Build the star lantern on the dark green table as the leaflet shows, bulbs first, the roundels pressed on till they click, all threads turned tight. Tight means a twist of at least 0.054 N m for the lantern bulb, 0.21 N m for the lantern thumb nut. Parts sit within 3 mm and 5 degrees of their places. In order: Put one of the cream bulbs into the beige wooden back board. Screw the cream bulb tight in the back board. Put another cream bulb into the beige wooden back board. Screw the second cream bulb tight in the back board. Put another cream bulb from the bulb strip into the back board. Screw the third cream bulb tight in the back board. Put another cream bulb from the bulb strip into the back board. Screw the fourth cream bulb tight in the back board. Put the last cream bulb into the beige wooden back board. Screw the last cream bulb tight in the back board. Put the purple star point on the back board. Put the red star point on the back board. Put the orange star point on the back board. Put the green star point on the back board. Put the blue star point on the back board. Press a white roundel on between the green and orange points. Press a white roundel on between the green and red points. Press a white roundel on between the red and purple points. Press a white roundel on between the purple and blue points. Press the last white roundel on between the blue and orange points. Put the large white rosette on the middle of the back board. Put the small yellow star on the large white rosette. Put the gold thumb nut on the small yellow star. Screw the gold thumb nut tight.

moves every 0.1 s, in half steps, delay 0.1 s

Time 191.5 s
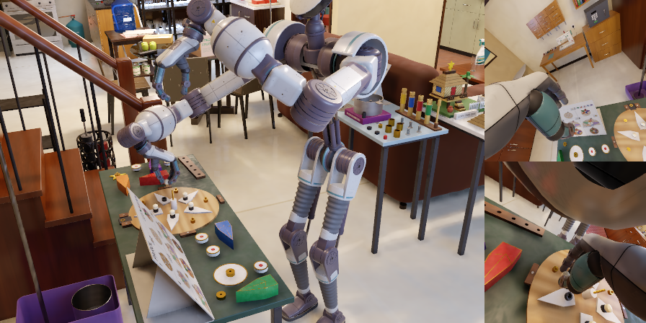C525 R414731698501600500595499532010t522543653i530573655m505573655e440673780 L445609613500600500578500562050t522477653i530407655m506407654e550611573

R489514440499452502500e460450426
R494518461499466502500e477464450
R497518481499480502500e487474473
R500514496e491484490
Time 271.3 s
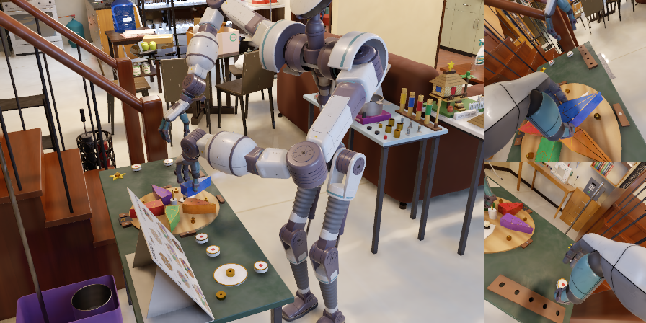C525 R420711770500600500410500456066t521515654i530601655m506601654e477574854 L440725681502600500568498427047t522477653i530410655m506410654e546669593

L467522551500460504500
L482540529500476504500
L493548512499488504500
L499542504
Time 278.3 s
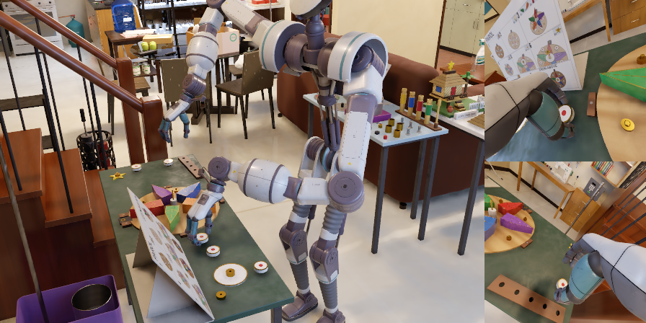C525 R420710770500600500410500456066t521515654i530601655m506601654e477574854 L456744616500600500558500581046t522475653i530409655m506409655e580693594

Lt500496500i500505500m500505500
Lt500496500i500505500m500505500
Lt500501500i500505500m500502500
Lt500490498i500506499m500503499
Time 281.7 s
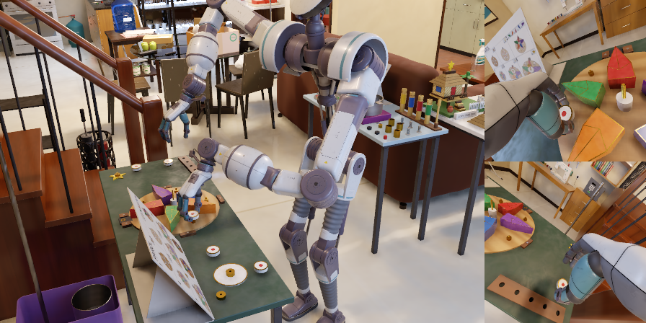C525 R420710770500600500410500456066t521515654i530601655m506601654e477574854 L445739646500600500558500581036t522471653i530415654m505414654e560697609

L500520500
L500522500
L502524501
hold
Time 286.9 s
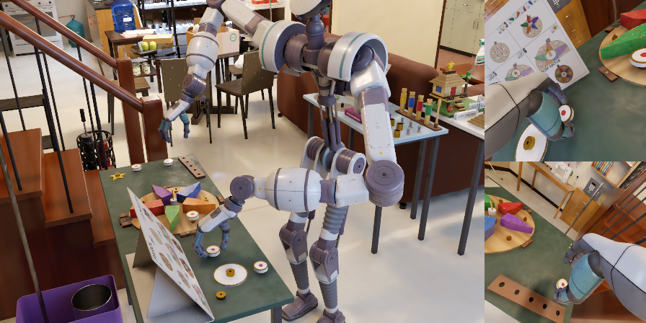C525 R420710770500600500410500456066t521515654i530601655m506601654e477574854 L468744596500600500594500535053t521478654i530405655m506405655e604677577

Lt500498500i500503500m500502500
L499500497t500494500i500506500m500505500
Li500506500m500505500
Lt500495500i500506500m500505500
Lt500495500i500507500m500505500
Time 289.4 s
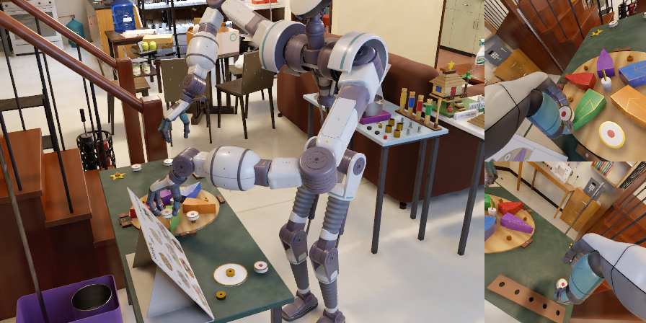C525 R420710770500600501410500456066t521515654i530601655m506601654e477574854 L418729639501600500592499460036t521471653i530415655m505414654e546668592

L441528530501520503500
L468530515499512502500
L490526503
L498516499
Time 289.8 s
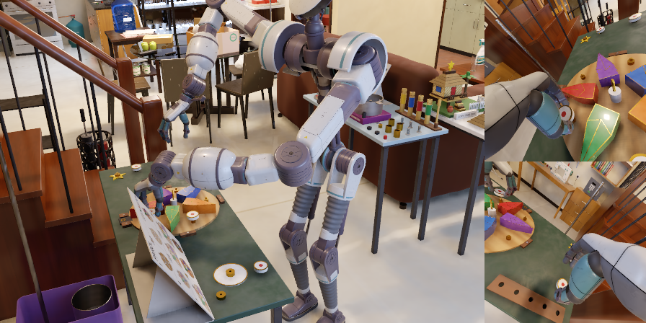C525 R419710770500600500410500456066t521515654i530601655m506601654e477574854 L407735645500600500585499447036t521471653i530415655m505414654e536669600

hold
L500504500
L500502500
hold
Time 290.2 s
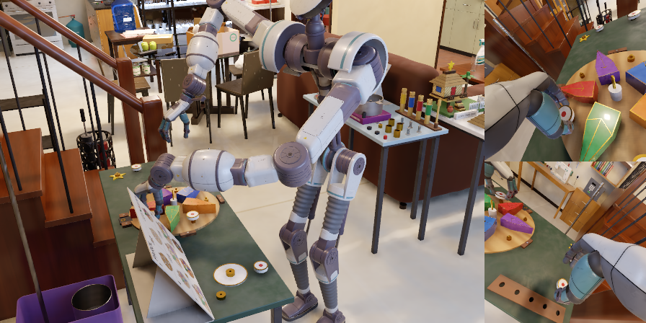C525 R420710770500600500410500456066t521515654i530601655m506601654e477574854 L407736645500600500585500448036t521471653i530415655m505414654e537670601

hold
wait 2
L500502500
L500506500
L500510500
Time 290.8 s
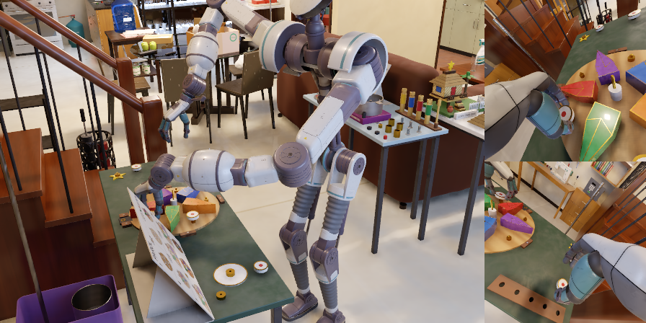C525 R420710770500600500410500456066t521515654i530601655m506601654e477574854 L407737644500600499585500448036t521471653i530415655m505414654e537670601

L500512500
L500514500
L500514500
L500514500
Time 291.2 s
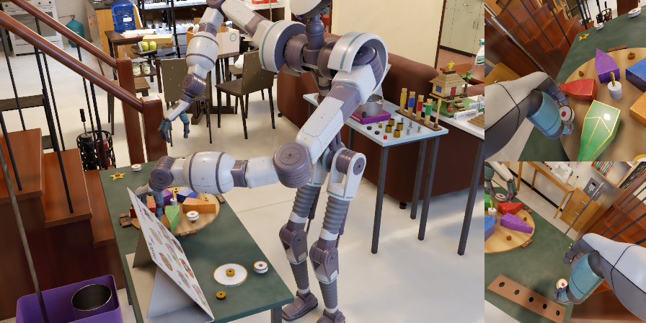C525 R420710770500600500410500456066t521515654i530601655m506601654e477574854 L407739644500600500585500448036t521471653i530416655m505414654e537671602

L502518501
L502522501e499502502
L500524500501500498500
L501524498
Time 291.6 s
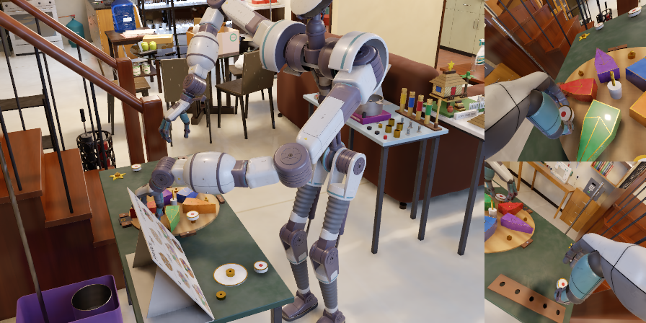C525 R420710770500600500410500456066t521515654i530601655m506601654e477574854 L407739645499600500585501448036t520471653i530416655m505414654e537670602

hold
hold
L501516498
L501506498
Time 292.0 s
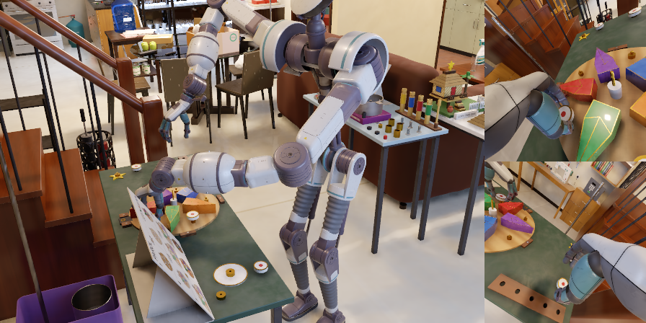C525 R420711770500600500410500456066t521515654i530601655m506601654e477574854 L407739645499600500585500448036t520471653i530416655m505414654e537670602

L501502498
L500498500
L500496500
L500494500
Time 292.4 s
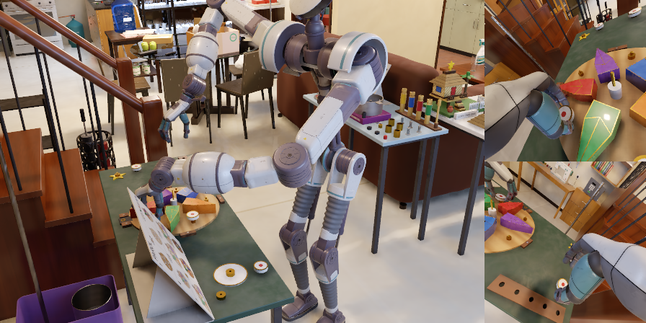C525 R419710770500600500410500456066t521515654i530601655m506601654e477574854 L407739645500600500585500448036t521471653i530416655m505414654e537670601

hold
hold
R493512506500506500500 Lt502484496i500511497m500505498
R482528512500512500500 Lt499500500i500501500m500501500
R468550520500522500500 Lt500501500i500499500m500499500
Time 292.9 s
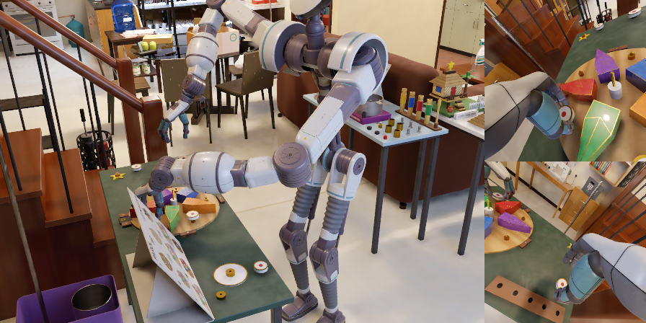C525 R418713771500600500408500460066t521515654i530601655m506601654e476577855 L407739644500600500585500448038t521472653i530415655m505413655e537670601

R456568525500532500500
R452584528500538500500 Lt500500499i500499500m500499500
R455588527500540500500 Lt500501500m500499500
R469576518502532501500 Lt500504500i500495500m500495500
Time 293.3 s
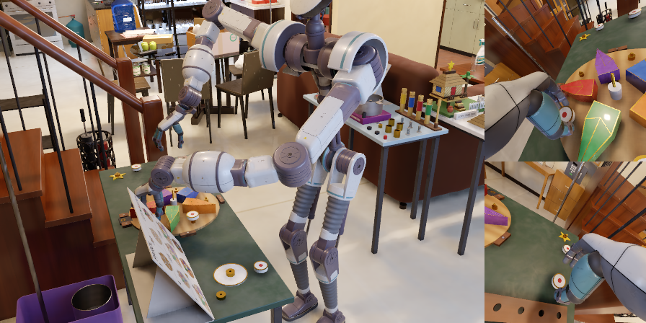C525 R408729777501600499401501485066t521515654i530601655m506601654e469594855 L407738645500600500585500448041t521474653i530413655m505412655e537670601

R484556509502520501500 L503500499t500507500i500490499m500492500
R495534502501510503500 L503486499i500492499
R500518500 L503470497t501503500m501497500
L514452491500494500500t501500500
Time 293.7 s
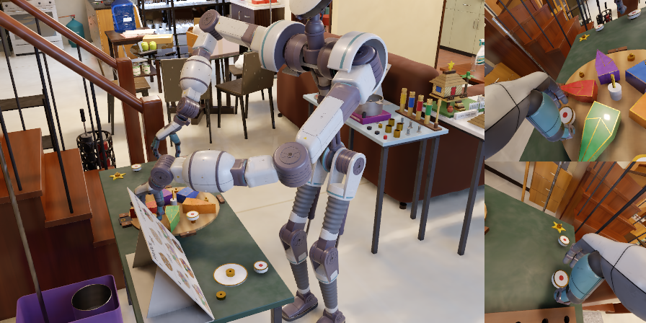C525 R406737778500600500400500495066t521515654i530601655m506601654e467602854 L407735644500600500585500448055t521480653i530404655m505404655e537669600

R502504501 L534446479500488500500
L563448460500482500500e564482435
L589454443501476498500i500501500e590484424
L606464432501470498500e609490425
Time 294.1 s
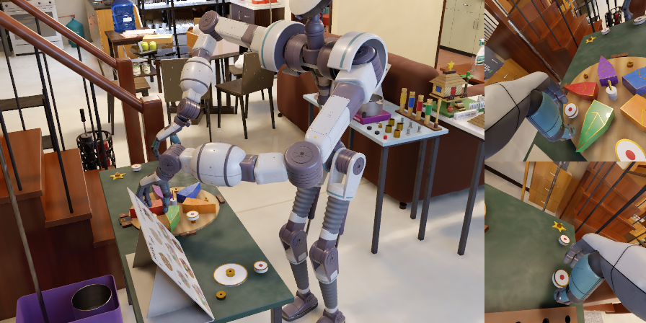C525 R406738778500600500400500495066t521515654i530601655m506601654e466603853 L419724637500600499591500460055t521480653i530404654m506405655e550665587

L612470428503466499500e618494435
L612476428501464498500e622496443
L612478428501464498500e621494451
L612482428501464498500e621490460
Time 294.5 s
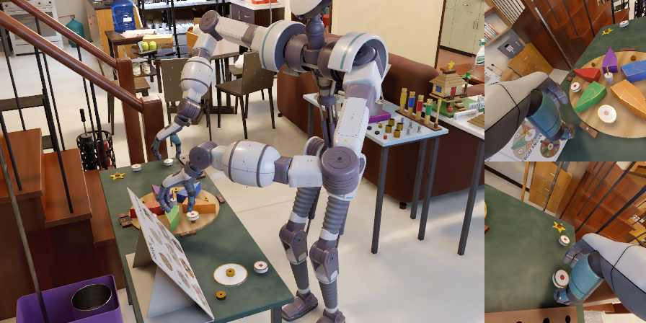C525 R406738778500600500400500495066t521515654i530601655m506601654e466603853 L443718621499600500599501485054t521480653i530405654m506405655e576664575

L615482427501464498500e621486466
L613480427501466498500e621480473
L614484429499468497500e617478477
L601480435499472497500e605472484
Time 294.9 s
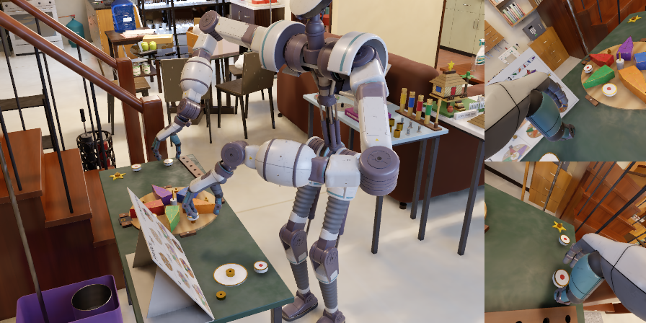C525 R406738778500600500400500495066t521515654i530601655m506601654e466603854 L468713606499600500599502510054t521480653i530405654m506405655e603660568

L589488445501476496500e592474489
L565488457501484498500e568476492
L546496471499490497500e546482497
L524498482499494497500
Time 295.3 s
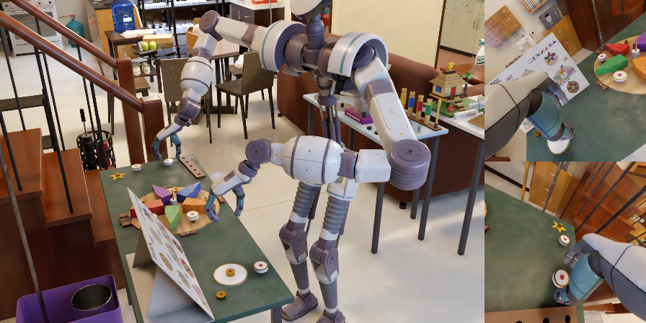C525 R406738778500600500400500495066t521515654i530601655m506601654e466603853 L483711596499600500597501523054t521480653i530405654m506405655e619655567

L511496489
L505502498
L503500499
hold
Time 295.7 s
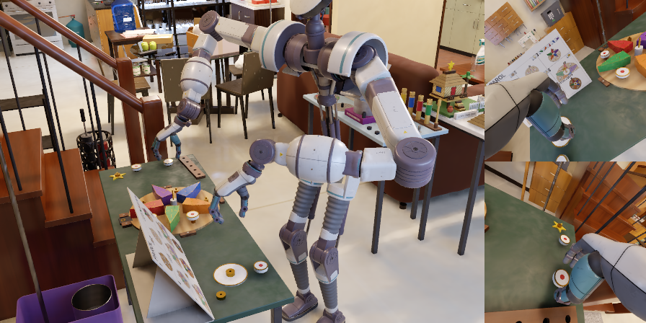C525 R406738778500600500400500495066t521515654i530601655m506601654e466603854 L484710595500600500597500524054t521480653i530405654m506405655e621654567

hold
hold
R498516499t500505500i500496500m500497500
R498530499t500506500i500495500m500495500
R498530499i500495500
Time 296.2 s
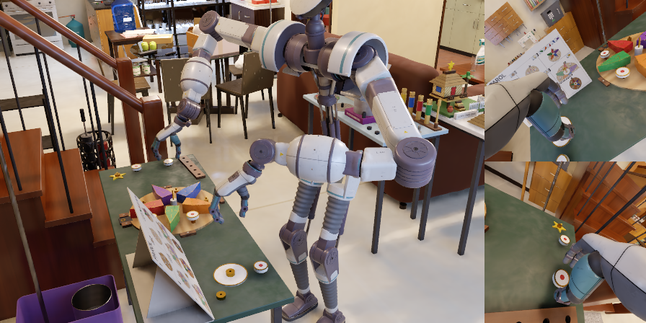C525 R406740778500600500400500495062t521517654i530599655m506600654e466605853 L485710595500600500597500524054t521480653i530405654m506405655e621654567

R499520497i500499500m500499500
R501512498t500506499i500496500m500499500
R502506501t500500499i500499500
Rt500504500i500496500m500498500
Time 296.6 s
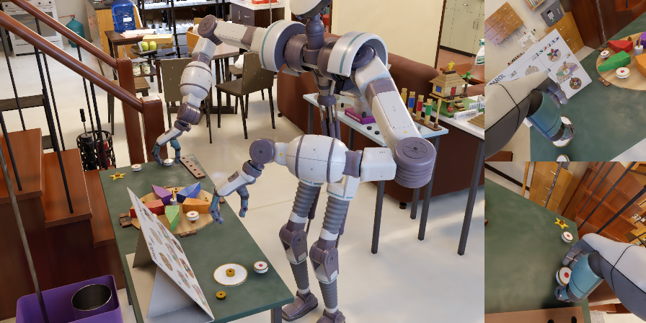C525 R406744778500600500400500495053t521522653i530595655m506596654e465608853 L485710595500600500597500524054t521480653i530405654m506405655e621654567

Rt500498500i500501500m500499500
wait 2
Rt500501500i500498500m500499500
Rt500505500i500495500m500495500
hold
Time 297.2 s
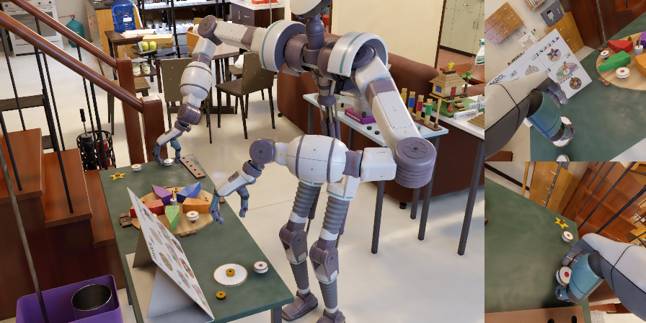C525 R406744778500600500400500495052t521522653i530594655m506595654e465608853 L485710595500600500597500524054t521480653i530405654m506405655e621654567

Ri500495500m500495500
Rt500503500i500495500m500495500
Rt500503500i500495500
Rt500503500i500495500m500495500
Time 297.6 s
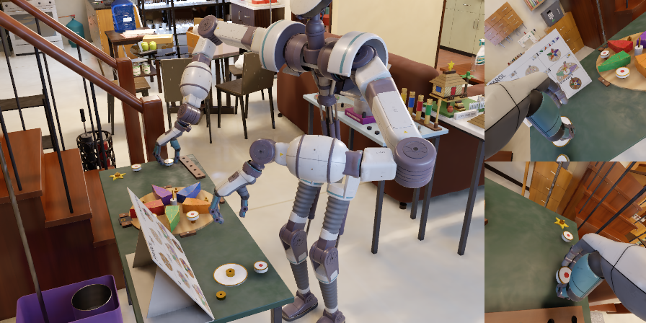C525 R406744778500600500400500495041t521526653i530587655m506588654e465608853 L485710595500600500597500524054t521480653i530405654m506405655e621654567

Rt500504499i500497499m500499499
Rt501516497i499490498m500496499
Rt502527493i499484495m500493497
R500498500t503530492i499482495m500491497
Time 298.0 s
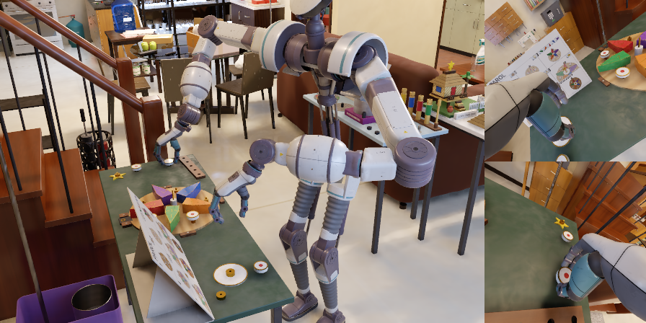C525 R406744778500600500400500495037t521529653i530585655m506587654e465608853 L485710595500600500597500524054t521480653i530405654m506405655e621654567

R499484497t503530492i500480494m500489497
R497470490500496500500t503529492
R494460465500490500500
R494458435500482500500 L500500500
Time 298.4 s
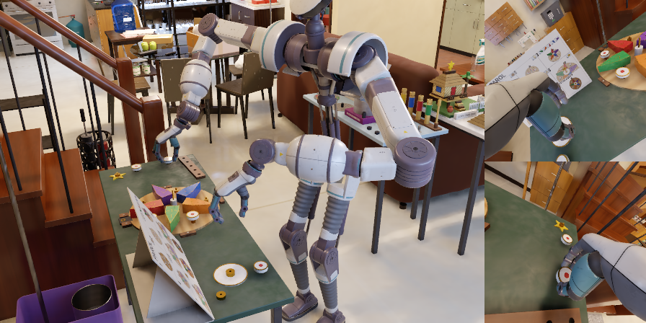C525 R405739775500600500400500491036t521529653i531585654m505586654e466605853 L485710595500600500597500524054t521480653i530405654m506405655e621654567

R487464402500476500500
R483474381500470500500
R481484368500466500500
R480490365500462500500
